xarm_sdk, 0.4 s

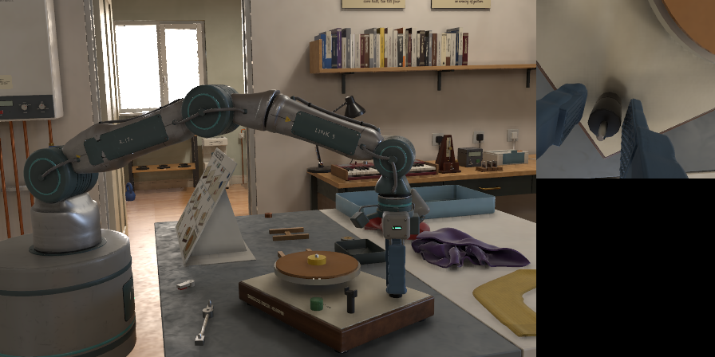R 704 -342 74, 1 0 -100, 32 95 1, 37. Base. Camera 293 -1330 460, 16 97 -16, 99 -17 -3
arm.set_servo_cartesian([704.1, -341.6, 74.1, 179.7, 0.5, 161.2])
arm.set_gripper_position(354)
base.move(0.0, 0.0, 0.0)

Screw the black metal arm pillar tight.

arm.set_servo_cartesian([690.2, -343.4, 74.9, 179.8, 0.0, 212.0])
